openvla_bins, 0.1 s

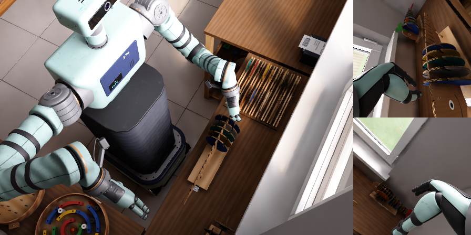R -115 205 808, 7 41 91, 81 51 -28, 81, tips 13 -10 103, 18 89 104, 3 90 105. L 230 -6 1262, 37 36 86, -9 -91 41, 5, tips 13 -27 105, 13 -52 106, 6 -37 62. Base. Camera 2091, -7 -40 -91

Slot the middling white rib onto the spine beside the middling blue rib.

128 128 128 128 128 128 255 128 128 128 128 128 128 128 128 128 135 123 132 126 121 115 16 128 128 128 128 128 128 128 128 128 128 128 128
